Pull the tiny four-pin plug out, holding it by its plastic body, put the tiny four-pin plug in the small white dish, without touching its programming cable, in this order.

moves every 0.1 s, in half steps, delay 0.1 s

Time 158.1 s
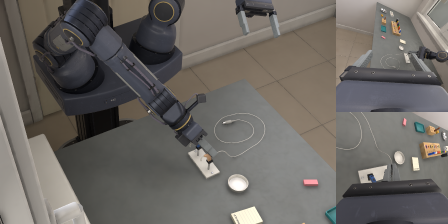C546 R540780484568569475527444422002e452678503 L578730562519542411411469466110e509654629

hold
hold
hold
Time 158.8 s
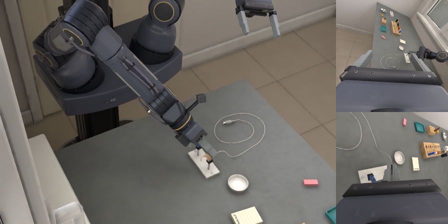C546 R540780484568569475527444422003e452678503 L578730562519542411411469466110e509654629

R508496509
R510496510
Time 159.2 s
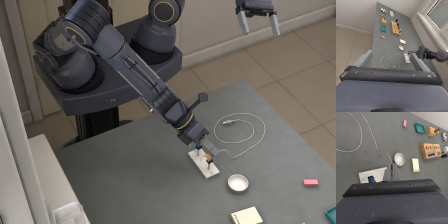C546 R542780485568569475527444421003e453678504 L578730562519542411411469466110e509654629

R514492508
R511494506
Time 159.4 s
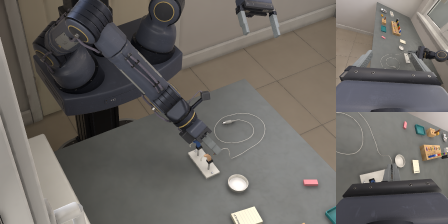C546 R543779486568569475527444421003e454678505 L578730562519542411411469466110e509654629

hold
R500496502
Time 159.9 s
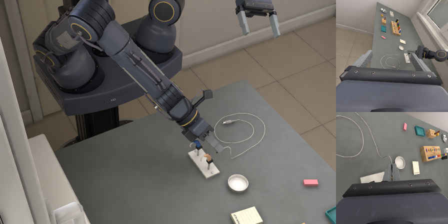C546 R545779487568569475527444421003e456677507 L578730562519542411411469466110e509654629

R508496499500510502500e530490539
R518494499501520504500
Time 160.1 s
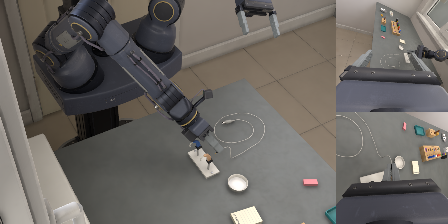C546 R545779487568569475527444421003e456677507 L578730562519542411411469466110e509654629

R526492497501530506500
R530492497503536508500
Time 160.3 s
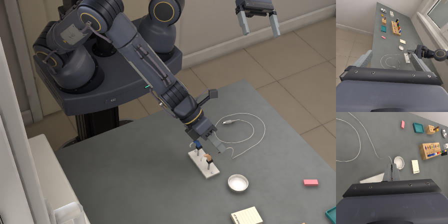C546 R547778486564570469521446419003e461676514 L578730562519542411411469466110e509654629

R534490496503538508500
R534492496501538506500
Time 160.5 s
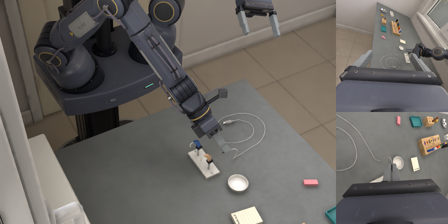C546 R551778486558573463512448416003e470675527 L578730562519542411411469466110e509654629

R536498495499538504500
R538508497499536504500
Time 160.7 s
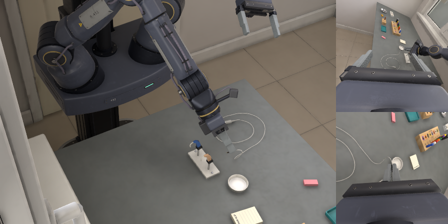C546 R553778485552574458504448414003e480679547 L578730562519542411411469466110e509654629

R538516495501536506500
R535524490501538506500
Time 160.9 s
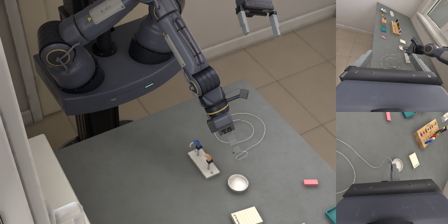C546 R557778485546575452494448415003e490691564 L578730562519542411411469466110e509654629

R515530469501536506500
R494538444501530504500
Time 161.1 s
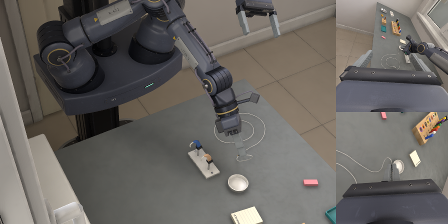C546 R561780484537576447484449416003e496706573 L578730562519542411411469466110e508654629

R481536432500522502500
R481530438500516502500
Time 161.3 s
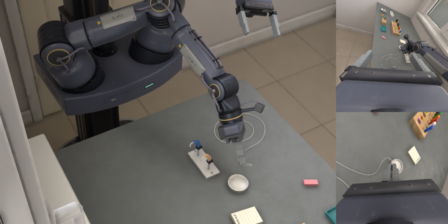C546 R561785477528577443474449418003e499715571 L578730562519542411411469466110e508654629

R485520460
R489514474500504500500
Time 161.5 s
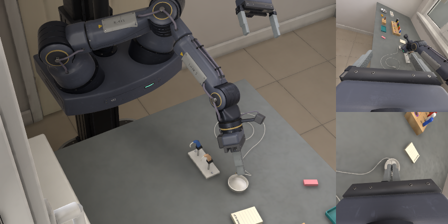C546 R560788472525577442471449419003e501719567 L578730562519542411411469466110e508654629

R494508487
hold
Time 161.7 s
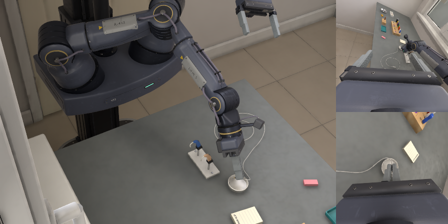C546 R559790469524577441470449420003e501720565 L578730562519542411411469466110e508654629

hold
hold
hold
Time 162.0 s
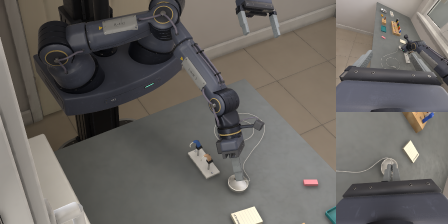C546 R559790469524577441470449420003e501721564 L578730562519542411411469466110e508654629

R498502500
R496506499
R496508499
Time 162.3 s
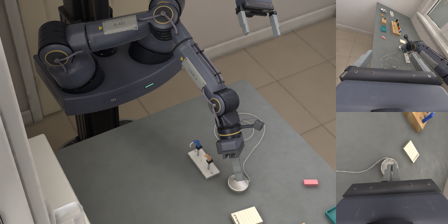C546 R559791469524577441470449420003e501721564 L578730562519542411411469466110e509654629

R496508499
R498508500
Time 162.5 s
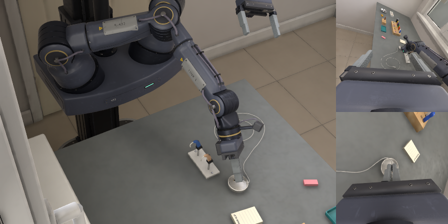C546 R559792469524577441470449420003e501721564 L578730562519542411411469466110e509654629

R498508500
R498508498
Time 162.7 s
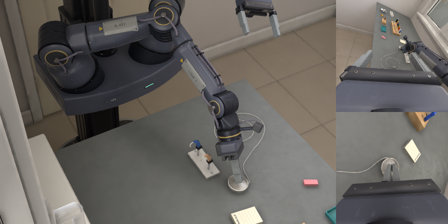C546 R559793469524577441470449420003e502722564 L578730562519542411411469466110e509654629

R496506499
hold
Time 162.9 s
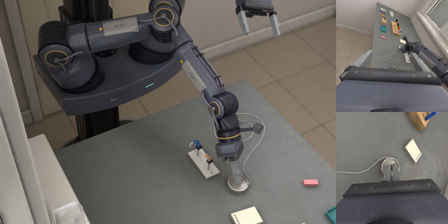C546 R559793468524577441470449420003e502722563 L578730562519542411411469466110e508654629

hold
R498498502500500500510
R498498500500500500509
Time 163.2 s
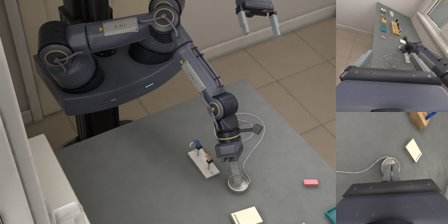C546 R558794468524577441470449420003e502722563 L578730562519542411411469466110e508654629

hold
hold
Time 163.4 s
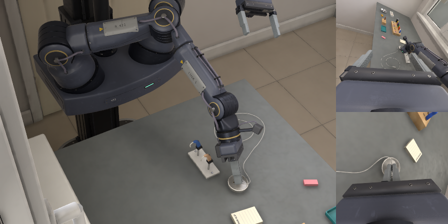C546 R558794468524577441470449420003e502722563 L578730562519542411411469466110e508654629

hold
hold
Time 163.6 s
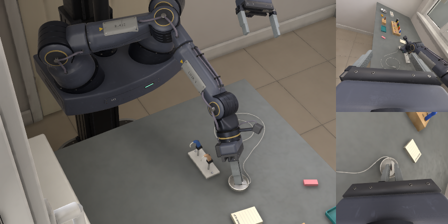C546 R558793468524577441470448420012e502722563 L578730562519542411411469466110e509654629

R496500503502500500503
R494482509
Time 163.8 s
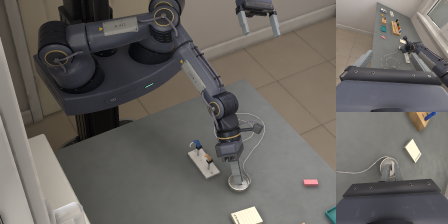C546 R558793468524577441470448420012e502722563 L578730562519542411411469466110e509654629

R491456516500500500540
R490428522498500500540
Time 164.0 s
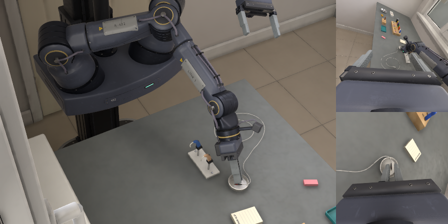C546 R558791469524578442470449419014e501721564 L578730562519542411411469466110e509654629

R487416527500500500540
R487412529500500500540
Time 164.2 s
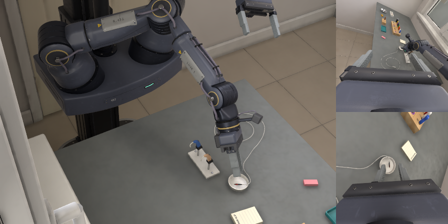C546 R557784472524577441470448420043e500717567 L578730562519542411411469466110e508654629

R485414527500500500540
R488428523500500500540
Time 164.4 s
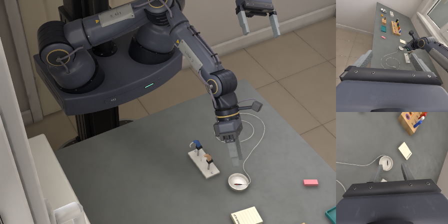C546 R556775475524577441470449420052e498711570 L578730562519542411411469466110e508654629

R491448516500500500540
R494470509500500500537
